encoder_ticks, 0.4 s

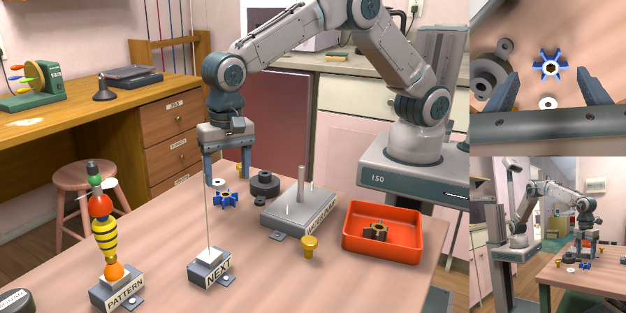R joints 33 41 7 72 -5 67 -80, 602 -295 1027, 1 0 -100, 82 -57 1, 73. Torso joints 538. Base. Camera 1187 113 1395, -76 -50 -41, -54 84 -3
2422,2517,2131,2863,1991,2810,1132,73,538,0,0,2048

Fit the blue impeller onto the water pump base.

2419,2534,2120,2875,1996,2781,1170,73,538,0,0,2048
